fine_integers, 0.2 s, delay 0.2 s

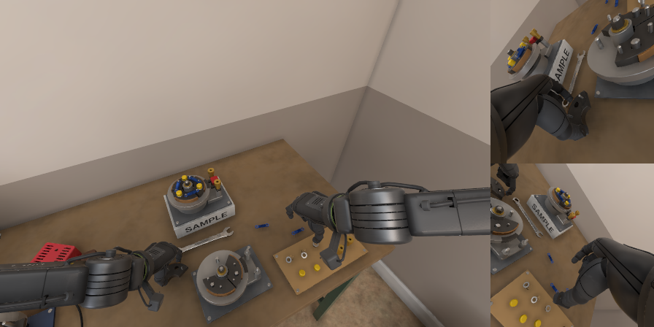R 397 -134 178, 11 -8 -99, 80 59 4, 39, tips 13 4 104, 13 74 105, 5 37 63, -8 33 55, -18 33 50. L 369 169 42, -1 0 -100, -92 39 0, 28, tips 13 -11 104, 13 -65 105, 5 -37 53, -8 -36 48, -18 -35 43. Base. Camera 136 -2 609, 73 -2 -68, -3 -100 0
39659,-13391,17800,13606,26835,-360,3918,1303,372,10445,1266,7443,10513,517,3658,6251,-788,3338,5510,-1799,3270,4988,36934,16897,4163,17288,-26180,-45,2804,1261,-1052,10424,1276,-6498,10529,530,-3734,5304,-817,-3557,4755,-1822,-3468,4299,0,0,0

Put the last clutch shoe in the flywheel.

39675,-13423,17787,13607,26835,-355,3921,1298,394,10445,1269,7456,10513,519,3677,6187,-788,3361,5495,-1785,3264,4956,36897,10781,11209,20266,-23907,-33,1249,1356,-2340,10249,1402,-5378,10379,529,-3686,5365,-823,-3570,4738,-1795,-3471,4293,8,-2,-1
